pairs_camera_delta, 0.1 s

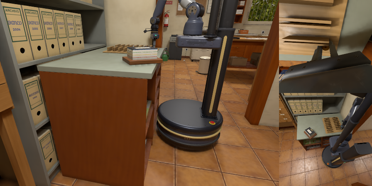R 133 -434 1512, -2 92 38, -15 -38 91, 24. Base. Camera 968, 1 -93 -38

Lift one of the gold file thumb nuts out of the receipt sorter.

position x=+1 y=-1 z=-2 grip=-24 | base forward=+0 left=+0 turn_left=+0.0
